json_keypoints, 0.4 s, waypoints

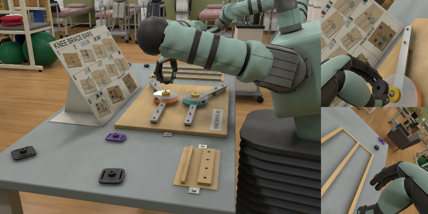R 493 -480 121, 0 0 -100, 100 0 0, 42, tips 13 12 105, 18 67 105, 3 67 105. L 501 30 101, 0 0 -100, -100 -3 0, 23, tips 13 -20 104, 20 -56 105, 6 -56 106. Base. Camera 72 1031 432, 38 -85 -37, -91 -41 -1
{"right": {"points": [493.2, -480.5, 240.6, 461.9, -480.3, 120.6, 523.9, -480.4, 120.5], "thumb": [12.6, 12.1, 104.7], "index": [17.8, 66.7, 105.4], "middle": [3.3, 66.8, 105.1]}, "left": {"points": [500.8, 29.4, 220.7, 479.9, 29.2, 100.6, 522.7, 30.4, 100.8], "thumb": [12.9, -20.5, 104.3], "index": [20.2, -55.8, 105.3], "middle": [5.7, -55.9, 105.7]}, "base": [0.0, 0.0, 0.000]}

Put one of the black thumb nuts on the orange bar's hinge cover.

{"right": {"points": [493.4, -480.3, 240.4, 462.0, -480.0, 120.5, 524.3, -480.6, 120.4], "thumb": [12.7, 12.4, 104.7], "index": [18.2, 66.1, 105.4], "middle": [3.3, 66.9, 105.0]}, "left": {"points": [503.6, 29.8, 192.7, 489.0, 30.4, 72.8, 517.3, 30.9, 72.7], "thumb": [14.3, -38.4, 99.7], "index": [19.1, -48.9, 103.5], "middle": [5.1, -47.6, 102.5]}, "base": [0.5, 0.2, 0.000]}
